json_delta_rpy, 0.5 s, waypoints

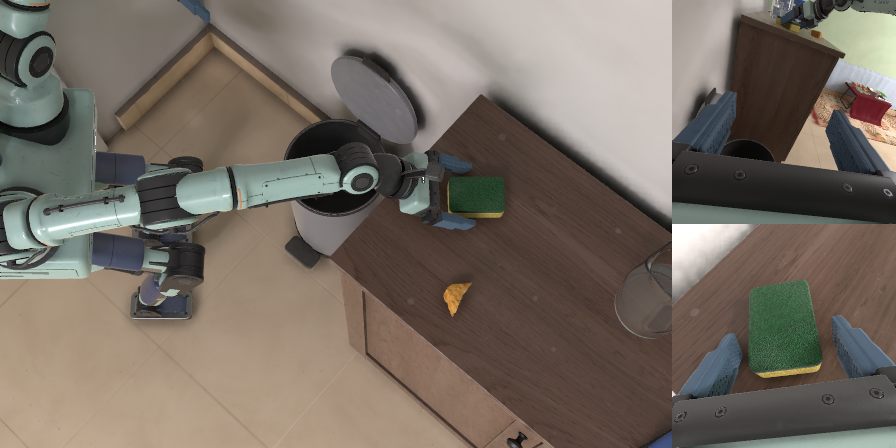R 704 -155 825, 82 -4 -57, -5 -100 0, 94. L 288 307 780, 68 -73 -7, -72 -68 14, 94. Camera 513 -704 2263, -2 34 -94, 100 -6 -4

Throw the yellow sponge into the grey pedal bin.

{"right": {"position": {"x": 1.6, "y": 0.2, "z": -5.9}, "rotation": {"roll": 0.0, "pitch": 0.1, "yaw": 0.0}, "grip": 0.60}}
